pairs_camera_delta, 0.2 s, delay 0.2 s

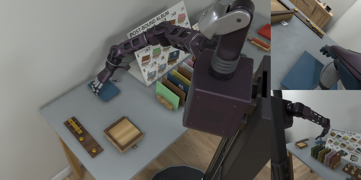R -144 -8 1390, 2 68 73, -75 49 -44, 81, tips 13 -28 93, 18 106 93, 3 107 94, -11 107 91, -25 103 73. Base. Camera 1895, 0 -64 -77

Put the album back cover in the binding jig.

position x=-1 y=+12 z=+16 thumb thumb_x=+0 thumb_y=+0 thumb_z=+0 index index_x=+0 index_y=+0 index_z=+0 middle middle_x=+0 middle_y=-1 middle_z=+0 ring ring_x=+0 ring_y=+0 ring_z=+0 little little_x=+0 little_y=+0 little_z=+0 | base forward=+0 left=+0 turn_left=+0.0
